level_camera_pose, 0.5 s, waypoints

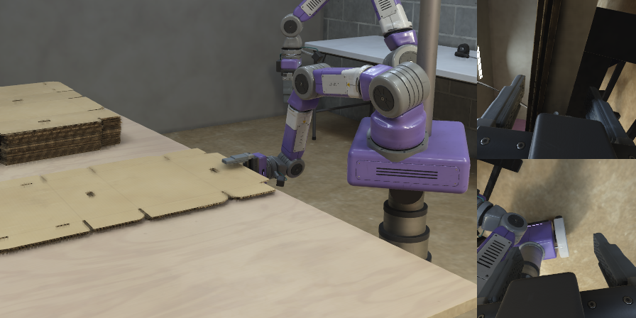R 162 466 2158, 0 100 0, 26 0 97, 94. L -40 651 1916, -86 0 -50, 0 100 0, 80. Camera 637, 0 30 95, 100 1 0
R541617790500600500526500597094 L490663729414500450500600500080

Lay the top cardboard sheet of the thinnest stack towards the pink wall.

L490666729414500450500600500080
